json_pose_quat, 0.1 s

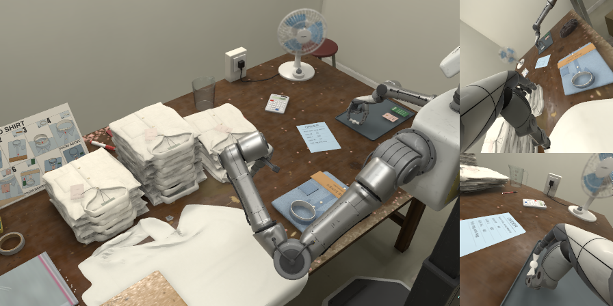R 671 -429 45, -5 34 -94, 99 14 0, 34, tips 12 12 134, 16 77 135, 7 47 76, -11 44 68. L 447 398 342, 23 7 -97, -39 92 -3, 104, tips 9 10 133, 25 -112 135, 6 -113 135, -11 -113 131. Base. Camera -369 1155 1373, 60 -47 -65, -61 -79 0
{"right": {"position": [0.671, -0.429, 0.045], "rotation": [0.131, -0.647, -0.743, -0.112], "gripper": 0.034, "thumb": [0.012, 0.012, 0.134], "index": [0.016, 0.077, 0.135], "middle": [0.007, 0.047, 0.076], "ring": [-0.011, 0.044, 0.068]}, "left": {"position": [0.447, 0.398, 0.342], "rotation": [0.120, -0.202, 0.972, 0.010], "gripper": 0.104, "thumb": [0.009, 0.010, 0.133], "index": [0.025, -0.112, 0.135], "middle": [0.006, -0.113, 0.135], "ring": [-0.011, -0.113, 0.131]}, "base": [0.000, 0.000, 0.000]}

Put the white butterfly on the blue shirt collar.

{"right": {"position": [0.671, -0.429, 0.058], "rotation": [0.132, -0.646, -0.743, -0.112], "gripper": 0.019, "thumb": [0.012, 0.016, 0.134], "index": [0.016, 0.074, 0.135], "middle": [0.007, 0.047, 0.077]}, "left": {"rotation": [0.120, -0.202, 0.972, 0.009], "ring": [-0.011, -0.112, 0.131]}}
